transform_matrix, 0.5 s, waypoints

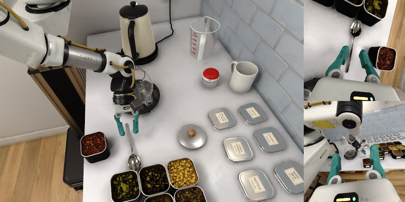R 345 -17 378, -9 99 -8, 99 9 7, 72. L 375 334 72, 59 -9 -80, 5 -99 14, 25. Camera 697 383 587, -63 7 -78, 20 98 -7
right matrix: -0.081 0.993 -0.087 0.345 0.075 0.093 0.993 -0.017 0.994 0.073 -0.082 0.378; gripper: 0.072
left matrix: 0.803 0.045 0.594 0.375 0.121 -0.989 -0.088 0.334 0.583 0.142 -0.800 0.072; gripper: 0.025

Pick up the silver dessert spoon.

right matrix: -0.081 0.993 -0.087 0.345 0.075 0.093 0.993 -0.017 0.994 0.074 -0.082 0.377
left matrix: 0.806 0.036 0.592 0.383 0.129 -0.985 -0.117 0.329 0.578 0.170 -0.798 0.017; gripper: 0.018
